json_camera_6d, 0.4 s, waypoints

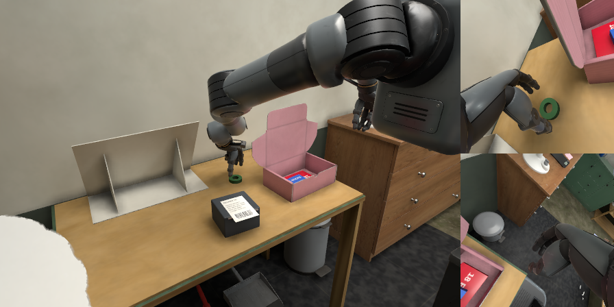R 472 -101 1047, -25 94 22, 80 7 60, 26, tips 16 26 124, 25 68 125, 6 68 125, -13 41 66. L 18 56 1142, 3 90 43, -35 41 -84, 78, tips 17 1 124, 28 -93 125, 6 -94 124, -13 -40 66. Base. Camera 592, -3 -91 -41
{"right": {"position": [0.472, -0.101, 1.047], "rotation": [-0.546, -0.323, 0.773, 0.800, 0.072, 0.595], "gripper": 0.026, "thumb": [0.016, 0.026, 0.124], "index": [0.025, 0.068, 0.125], "middle": [0.006, 0.068, 0.125], "ring": [-0.013, 0.041, 0.066]}, "left": {"position": [0.018, 0.056, 1.142], "rotation": [0.936, 0.130, -0.328, -0.352, 0.413, -0.840], "gripper": 0.078, "thumb": [0.017, 0.001, 0.124], "index": [0.028, -0.093, 0.125], "middle": [0.006, -0.094, 0.124], "ring": [-0.013, -0.040, 0.066]}, "base": [0.000, 0.000, 0.000]}

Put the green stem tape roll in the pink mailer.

{"right": {"position": [0.472, -0.101, 1.048], "rotation": [-0.546, -0.322, 0.773, 0.800, 0.072, 0.595], "gripper": 0.025, "thumb": [0.016, 0.026, 0.123], "index": [0.026, 0.067, 0.125], "middle": [0.006, 0.068, 0.125], "ring": [-0.013, 0.041, 0.066]}, "left": {"position": [0.023, 0.094, 1.159], "rotation": [0.916, 0.150, -0.372, -0.400, 0.406, -0.822], "gripper": 0.077, "thumb": [0.017, 0.000, 0.124], "index": [0.028, -0.093, 0.125], "middle": [0.006, -0.094, 0.124], "ring": [-0.013, -0.040, 0.066]}, "base": [0.000, 0.000, 0.000]}
